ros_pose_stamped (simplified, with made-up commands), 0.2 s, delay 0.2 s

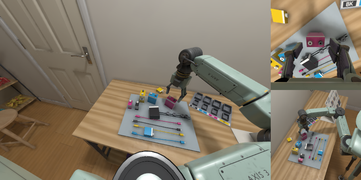R 681 -73 117, 0 0 -100, -46 -89 0, 74. Base. Head 19 43. Camera 234 27 523, 69 24 -68, 33 -95 0
pose: {position: {x: 0.6809, y: -0.0728, z: 0.1173}, orientation: {x: 0.971, y: -0.238, z: 0.002, w: 0.001}}
gripper: {position: 0.0744}
base: {forward: 0.0000, left: 0.0000, turn_left: 0.000}
head: {pan: 0.332, tilt: 0.749}

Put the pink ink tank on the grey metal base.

pose: {position: {x: 0.6802, y: -0.0711, z: 0.0818}, orientation: {x: 0.972, y: -0.235, z: 0.000, w: 0.000}}
